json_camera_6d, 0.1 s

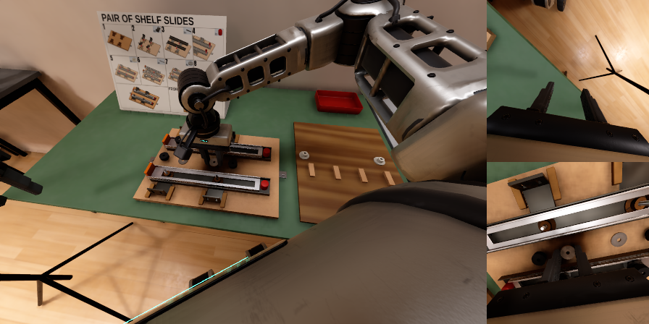R -84 -4 460, 0 58 81, -99 -11 8, 27. L -473 67 337, 0 58 81, -91 34 -24, 52. Base. Head -25 54. Camera 390, 0 -58 -81
{"right": {"position": [-0.084, -0.004, 0.460], "rotation": [-0.133, 0.805, -0.578, -0.991, -0.108, 0.078], "gripper": 0.027}, "left": {"position": [-0.473, 0.067, 0.337], "rotation": [0.421, 0.738, -0.527, -0.907, 0.342, -0.244], "gripper": 0.052}, "base": [0.000, 0.000, 0.000], "head": [-0.433, 0.950]}

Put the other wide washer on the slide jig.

{"right": {"position": [-0.084, 0.000, 0.465], "rotation": [-0.134, 0.806, -0.577, -0.991, -0.109, 0.078], "gripper": 0.039}, "left": {"position": [-0.473, 0.067, 0.337], "rotation": [0.421, 0.738, -0.527, -0.907, 0.343, -0.244], "gripper": 0.052}, "base": [0.000, 0.000, 0.000], "head": [-0.432, 0.949]}
